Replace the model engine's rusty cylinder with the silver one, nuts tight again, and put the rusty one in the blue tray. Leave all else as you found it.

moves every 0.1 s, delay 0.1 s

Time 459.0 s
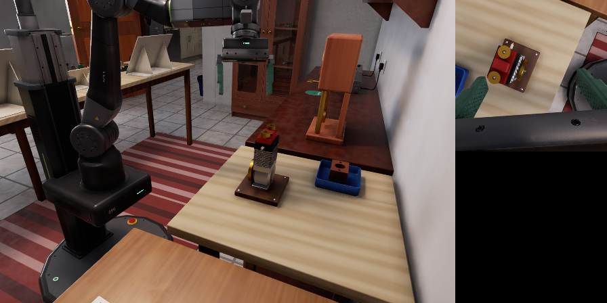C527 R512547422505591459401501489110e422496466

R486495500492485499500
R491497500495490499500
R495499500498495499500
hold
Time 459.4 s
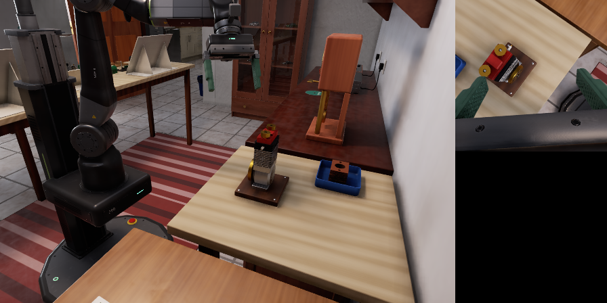C527 R507545423515587452405500469110e409493467

hold
hold
hold
hold
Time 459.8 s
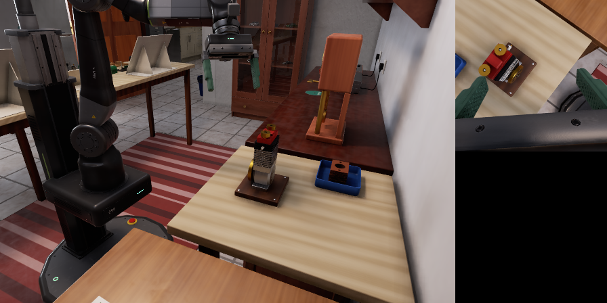C527 R507545423516587452405500469110e408493467

hold
hold
hold
hold
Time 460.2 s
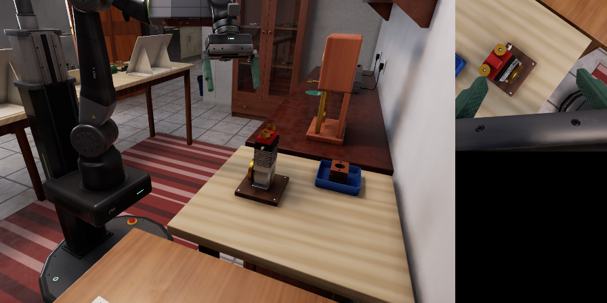C527 R507545423516587452405500469110e408493467

done
